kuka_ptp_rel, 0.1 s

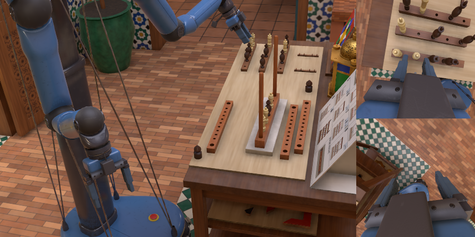R joints 23 -4 127 0 -106 0, 416 -358 968, 27 -11 -96, -39 -92 0, 94. L joints 84 25 77 29 -89 -64, 242 751 930, 50 15 -85, 29 -96 0, 38. Torso joints 741. Base. Camera 1207 -1061 1890, -51 66 -55, 82 56 -8

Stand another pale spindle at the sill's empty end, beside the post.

R: PTP_REL {A1 0.01, A2 -0.03, A3 0.05, A4 0.01, A5 0.00, A6 -0.01}
L: PTP_REL {A1 -0.47, A2 0.12, A3 -1.98, A4 0.15, A5 2.04, A6 -0.56}
